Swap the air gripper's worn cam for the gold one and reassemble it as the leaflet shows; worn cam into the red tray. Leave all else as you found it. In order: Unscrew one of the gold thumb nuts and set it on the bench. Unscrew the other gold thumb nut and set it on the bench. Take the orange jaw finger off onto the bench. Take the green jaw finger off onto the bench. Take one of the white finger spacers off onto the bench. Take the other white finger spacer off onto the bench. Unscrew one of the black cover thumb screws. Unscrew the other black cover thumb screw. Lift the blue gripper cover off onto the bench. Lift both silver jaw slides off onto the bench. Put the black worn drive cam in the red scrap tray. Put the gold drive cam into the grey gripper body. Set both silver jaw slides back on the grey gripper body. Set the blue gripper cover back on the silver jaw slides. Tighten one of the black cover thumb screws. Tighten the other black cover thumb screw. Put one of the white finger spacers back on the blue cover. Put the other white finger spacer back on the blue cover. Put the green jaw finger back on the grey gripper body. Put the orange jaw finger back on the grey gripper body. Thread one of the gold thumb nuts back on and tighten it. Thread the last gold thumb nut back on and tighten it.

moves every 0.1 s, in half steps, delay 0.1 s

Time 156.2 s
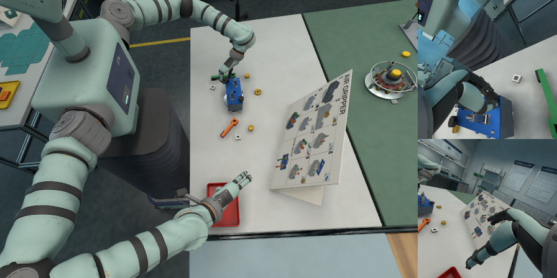C562 R497658290513585551587466535081t513490603i518589604m503590605e420585234 L496692424500600501577500564016t512476604i519448605m504448605e456630473

L497496500500468500500t502480493i499515494
L498496501500466500500t502482494i500514495m501505498
L498498501500466500500t502483495i500513495
L498496501500468500500t503484495m500505498
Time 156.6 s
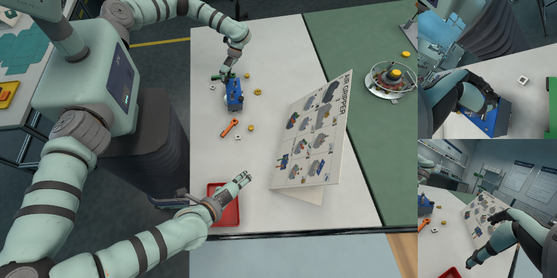C562 R497658291513585551587466535081t513490603i518589604m503590605e420585234 L496692424500600500558499582017t512477604i518447606m503447605e452631477

L498496501499470498500t503483494
L498498501499482498500t504479493i498515495m500506498
L498496501500494500500t504475491i498518493m501508497
L498496501t504472488i499520491m501509496
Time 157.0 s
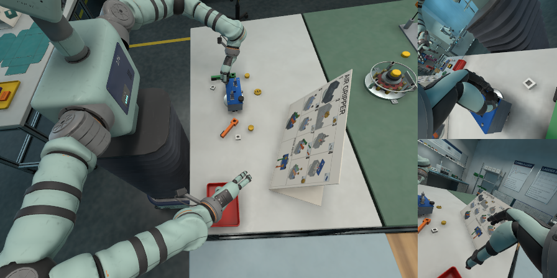C562 R497658290513585551587466535081t513490603i518589604m503590605e420585234 L496692424501600500540500592017t512477604i518447605m503447605e448631481

Lt504473489
Lt503480493i497515494m500507497
Lt501493498i494504499m500502499
Lt501501500i495496501m499500500
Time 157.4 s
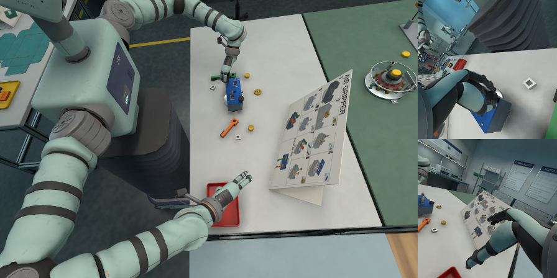C562 R497658290513585551587466535081t513490603i518589604m503590605e420585234 L496692424500600500539499592015t511476604i524451604m504447605e448631481

Lt501501500i498497501m500499500
Lt501502500i499497500m500499500
Lt501502500i499497500m501498500
Lt501505500i499493500m500494500
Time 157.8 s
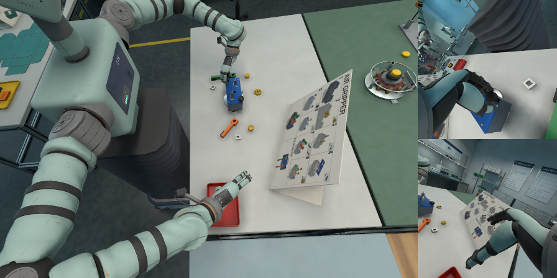C562 R497658290513585551587466535081t513490603i518589604m503590605e420585234 L496692424501600500539499592021t512479604i519445606m503445605e448631481

Lt501509500i499487499m500490500
Lt500507501i499491500
Li500496500
Lt500501500
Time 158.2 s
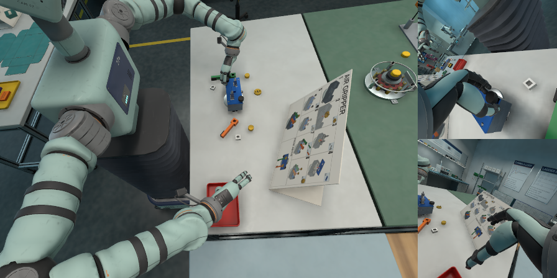C562 R497658290513585551587466535081t513490603i518589604m503590605e420585234 L496692424501600500539499592038t512486604i518434605m503436605e448631481

hold
L498498497
L494498487
L488496479
L482496486
